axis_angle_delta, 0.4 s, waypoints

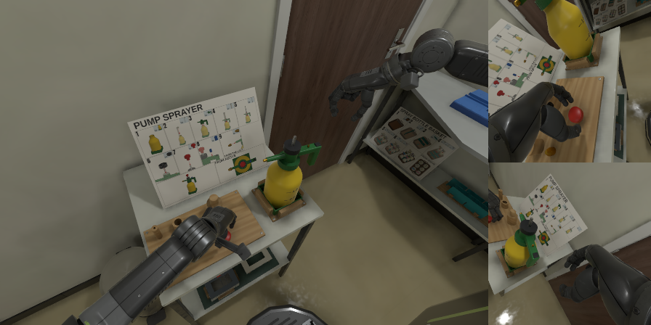R 484 -328 301, 0 0 -100, 86 51 0, 36, tips 15 21 124, 24 71 126, 7 72 126, -10 41 66, -21 39 60. L 430 77 44, 0 0 -100, -65 76 0, 49, tips 15 -15 124, 24 -79 125, 6 -79 126, -10 -40 66, -22 -39 60. Base. Camera 165 182 703, 55 -33 -76, -48 -88 3

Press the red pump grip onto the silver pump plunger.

right position: 0.0 0.0 0.0; gripper: 2.4; thumb: 0.0 0.7 -0.1; index: -0.1 -0.5 -0.1; middle: 0.0 -0.5 -0.1; ring: 0.0 0.0 -0.1; little: 0.0 0.1 0.0
left position: -0.1 0.1 -1.4; thumb: 0.0 0.0 0.0; index: 0.0 0.0 0.0; middle: 0.0 0.0 -0.1; ring: 0.0 0.0 -0.1; little: 0.0 0.0 0.0
base: 0.0 0.0 0.0
